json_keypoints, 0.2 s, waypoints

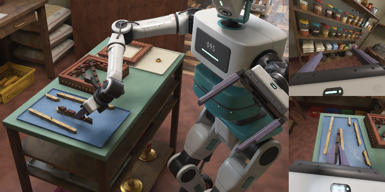R 580 -235 65, 35 -58 -73, -86 -51 0, 13. L 425 425 440, 95 8 -29, 20 -88 44, 128. Base. Camera 885 931 967, -38 -73 -57, -89 45 1
{"right": {"points": [538.3, -164.8, 152.8, 594.7, -226.1, 64.8, 566.3, -243.1, 64.7]}, "left": {"points": [310.3, 415.4, 475.1, 439.8, 359.7, 472.1, 409.5, 489.3, 407.5]}, "base": [0.0, 0.0, 0.000]}

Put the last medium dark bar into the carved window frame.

{"right": {"points": [528.7, -180.3, 181.1, 576.7, -247.8, 93.7, 558.8, -257.5, 93.7]}, "left": {"points": [310.2, 415.3, 475.1, 439.7, 359.6, 472.1, 409.4, 489.3, 407.5]}, "base": [-0.3, 0.0, 0.000]}
